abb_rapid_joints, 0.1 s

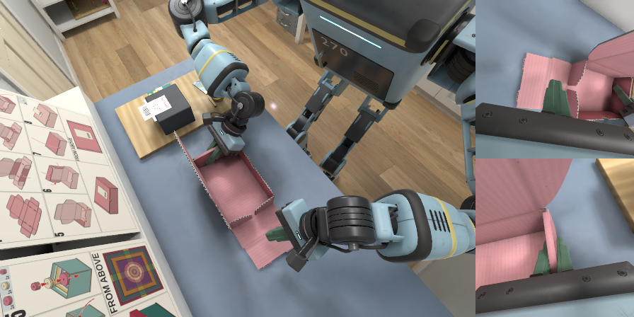R joints 116 25 -106 109 36 -83 107, 577 -107 24, 68 -14 -72, -21 -98 -1, 9. L joints 94 45 -59 98 74 -69 37, 613 186 87, 38 -42 -83, -23 -91 36, 0. Torso joints 364. Camera 723 239 687, -28 -38 -88, -73 68 -6
T_ROB_R: MoveAbsJ [115.5,25.5,-106.4,109.0,35.6,-83.4,107.1], vmax, fine, tool0;
T_ROB_R: g_MoveTo 9.0;
T_ROB_L: MoveAbsJ [93.7,44.9,-59.1,97.8,74.4,-69.2,36.9], vmax, fine, tool0;
T_ROB_L: g_MoveTo 0.0;
Set_torso [364.5];

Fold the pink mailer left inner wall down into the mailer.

T_ROB_R: MoveAbsJ [114.9,25.5,-107.2,108.8,34.2,-83.2,107.6], vmax, fine, tool0;
T_ROB_R: g_MoveTo 0.0;
T_ROB_L: MoveAbsJ [90.7,47.7,-56.5,91.5,81.9,-67.9,27.7], vmax, fine, tool0;
T_ROB_L: g_MoveTo 0.3;
